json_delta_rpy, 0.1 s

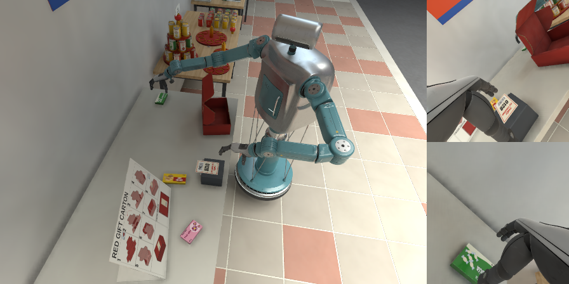R 667 -493 868, 10 -7 -99, 83 -55 12, 85, tips 15 -3 124, 21 97 126, 4 97 125. L 496 269 953, 19 -18 -97, -69 68 -26, 96, tips 15 13 123, 21 -106 124, 4 -107 125. Base. Camera 910 913 1912, -29 -60 -75, -92 39 4

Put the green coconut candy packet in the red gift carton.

{"right": {"position": {"x": -1.0, "y": -0.3, "z": -9.5}, "rotation": {"roll": 0.0, "pitch": 0.0, "yaw": 0.3}}}
